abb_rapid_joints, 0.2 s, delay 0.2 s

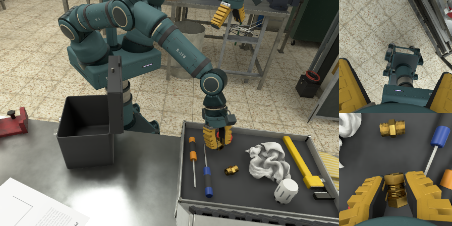R joints -18 66 -12 57 -28 42 41, 778 -59 989, 41 -9 -91, -22 -98 0, 22. L joints -12 21 0 85 -20 79 17, 547 173 1246, 0 0 -100, 0 -100 0, 87. Torso joints 155. Camera 1051 -539 1537, -56 52 -64, 64 77 7
T_ROB_R: MoveAbsJ [-17.5,66.2,-12.2,56.6,-27.7,41.6,40.9], vmax, fine, tool0;
T_ROB_R: g_MoveTo 21.7;
T_ROB_L: MoveAbsJ [-12.2,20.8,0.2,85.1,-20.0,79.3,17.1], vmax, fine, tool0;
T_ROB_L: g_MoveTo 87.0;
Set_torso [155.1];

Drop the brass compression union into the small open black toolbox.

T_ROB_R: MoveAbsJ [-21.0,54.7,-13.7,69.5,-28.3,41.2,42.1], vmax, fine, tool0;
T_ROB_R: g_MoveTo 6.0;
